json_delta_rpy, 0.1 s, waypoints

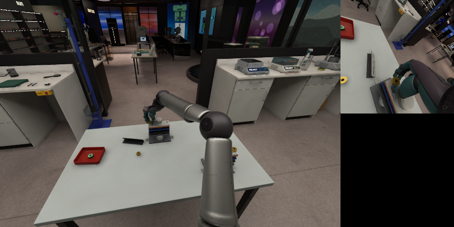R 737 72 153, 0 0 -100, 85 53 0, 20, tips 15 30 124, 24 65 126, 6 65 125, -10 40 66, -22 39 60. Base. Camera 30 130 673, 81 -22 -55, -26 -97 0

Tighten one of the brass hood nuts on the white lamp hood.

{"arm": {"position": {"x": -0.5, "y": 1.8, "z": -0.7}, "rotation": {"roll": 0.0, "pitch": 0.0, "yaw": -24.8}, "grip": 0.03, "thumb": {"thumb_x": 1.9, "thumb_y": 19.1, "thumb_z": -6.5}, "index": {"index_x": -1.5, "index_y": -10.6, "index_z": -3.5}, "middle": {"middle_x": 0.0, "middle_y": -7.3, "middle_z": -3.3}, "ring": {"ring_x": 0.0, "ring_y": 0.0, "ring_z": -3.0}, "little": {"little_x": 0.1, "little_y": 0.0, "little_z": -1.6}}, "base": {"forward": 0.1, "left": 0.1, "turn_left": 0.0}}
